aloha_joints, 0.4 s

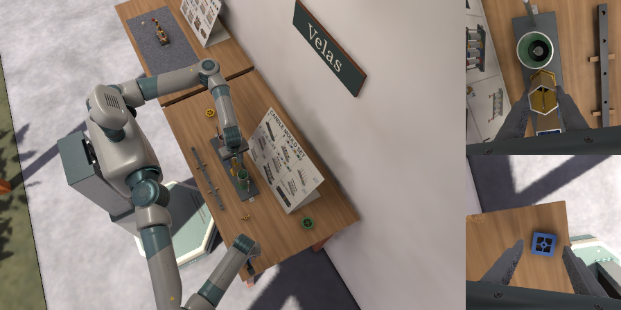R joints 104 105 -122 132 74 -78 -43, 297 -529 898, 0 0 -100, -95 30 0, 71. L joints 86 0 -95 104 85 -86 13, 454 -127 957, 0 0 -100, -100 1 0, 44. Torso joints 753. Base. Camera 227 -739 2335, 15 43 -89, 89 -44 -6
[1.505, 0.007, -1.649, 1.811, 1.481, -1.507, 0.230, 0.35, 1.808, 1.829, -2.131, 2.299, 1.299, -1.368, -0.752, 0.56, 0.753, 0.000, 0.000, 0.000]

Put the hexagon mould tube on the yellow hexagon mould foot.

[1.503, 0.007, -1.651, 1.808, 1.480, -1.505, 0.227, 0.46, 1.808, 1.829, -2.131, 2.298, 1.299, -1.368, -0.752, 0.56, 0.753, 0.000, 0.000, 0.000]
